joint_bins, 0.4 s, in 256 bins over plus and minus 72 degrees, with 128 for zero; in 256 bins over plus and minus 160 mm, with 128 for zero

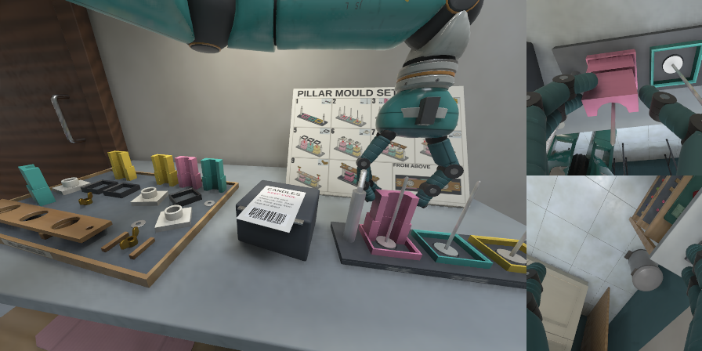R joints 98 99 -54 118 120 -107 -16, 331 -335 317, 0 0 -100, 42 91 0, 126, tips 0 -75 146, 12 74 147, -12 74 147. L joints 94 38 -74 78 -82 89 -12, 499 58 93, -14 -5 -99, 33 -94 1, 45, tips 0 32 145, 12 -23 144, -12 -37 147. Torso joints 472. Base. Head 40 22. Camera 179 60 221, 71 60 -37, 64 -76 0

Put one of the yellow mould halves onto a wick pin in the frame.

128 128 128 128 128 128 128 255 128 128 128 128 128 128 128 128 128 130 130 129 130 130 131 128 126 128 131 128 128 122 129 128 130 128 128 128 128 128 128 128
